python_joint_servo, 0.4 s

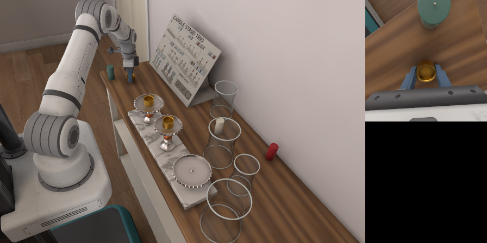R joints -54 60 72 0 48 78, 447 543 25, 0 0 -100, 40 92 0, 41. Torso joints 480. Base. Camera 117 -595 865, 36 62 -70, 89 -45 6
arm.servo_j([-0.951, 1.047, 1.255, 0.003, 0.839, 1.362])
arm.gripper.move(0.041)
torso.move(0.480)
base.move(0.000, 0.000, 0.000)

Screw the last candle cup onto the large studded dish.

arm.servo_j([-0.931, 0.880, 1.354, 0.003, 0.905, 1.217])
arm.gripper.move(0.035)
